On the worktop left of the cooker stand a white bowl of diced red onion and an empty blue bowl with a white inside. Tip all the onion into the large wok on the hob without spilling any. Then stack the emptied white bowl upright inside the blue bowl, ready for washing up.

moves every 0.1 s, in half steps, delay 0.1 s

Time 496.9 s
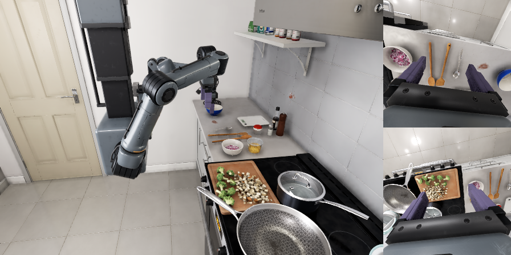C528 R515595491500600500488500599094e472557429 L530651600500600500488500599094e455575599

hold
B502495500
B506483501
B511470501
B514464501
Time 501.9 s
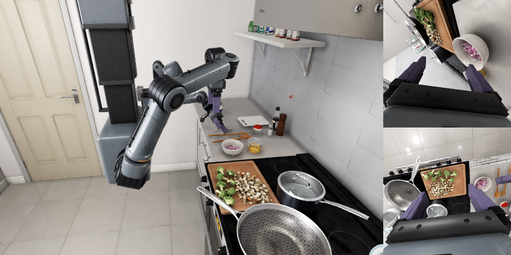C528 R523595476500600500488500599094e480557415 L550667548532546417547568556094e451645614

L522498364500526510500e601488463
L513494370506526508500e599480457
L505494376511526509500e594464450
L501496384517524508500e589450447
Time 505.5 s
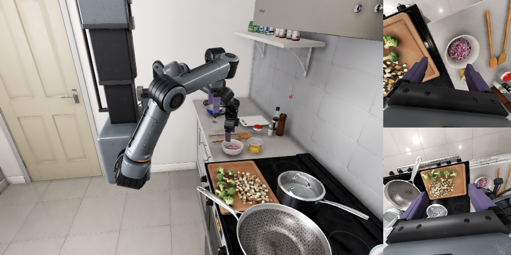C528 R523595476500600500488500599094e480557415 L554664529506599515539484591078e486576556

L506566505500500500461
L504566507e525542519
L503562508
L503554508
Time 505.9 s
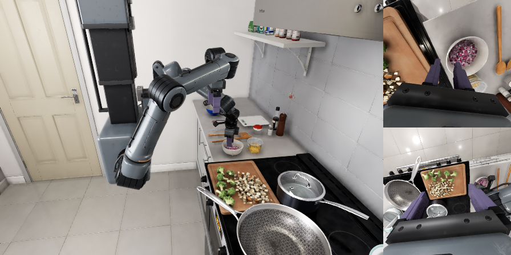C528 R523595476500600500488500599094e480557415 L556680531506599515539484591032e493586560

L503544505
L503536505
L502530503
L502526503
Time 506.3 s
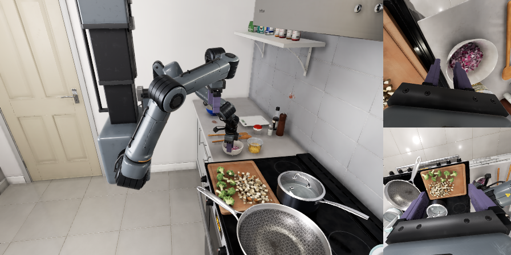C528 R523595476500600500488500599094e480557415 L556688532506599515539484591032e495591561

L499516503e507516507
hold
hold
hold
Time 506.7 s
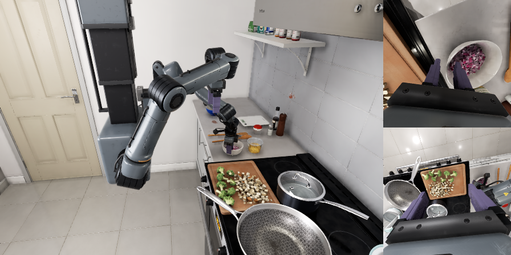C528 R523595476500600500488500599094e480557415 L556690532506599515539484591032e496593562

L500500500498500501468
hold
hold
hold
hold
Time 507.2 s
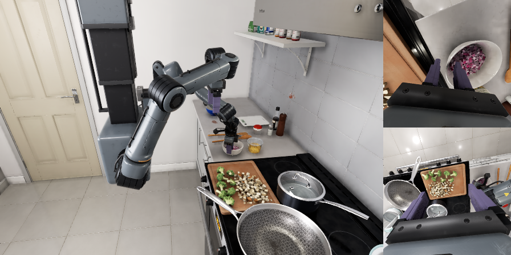C528 R523595476500600500488500599094e480557415 L556690532506599514539485591032e496593563

hold
hold
hold
hold
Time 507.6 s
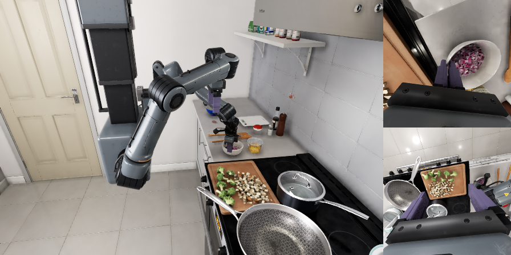C528 R523595476500600500488500599094e480557415 L556690533506599515539484591007e496593562

hold
hold
L499484498498498501500
L499466498
